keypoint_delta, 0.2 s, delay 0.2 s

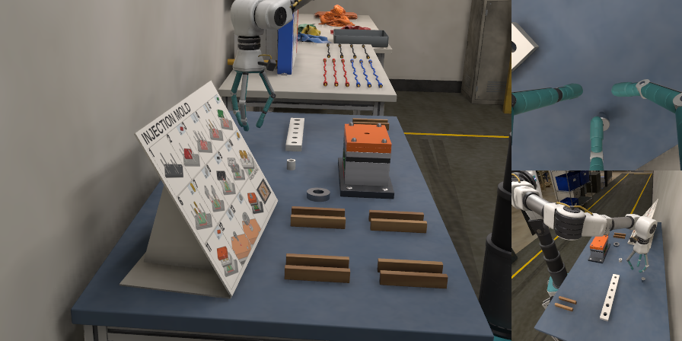R -12 450 1670, 1 100 0, -97 1 -25, 39, tips 0 -25 200, 22 13 200, -23 13 200. Base. Camera 532, 0 33 94, 100 -1 0

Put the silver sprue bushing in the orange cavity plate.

R454518542486501498510500503t500502500i497499500m503498500 B500500500
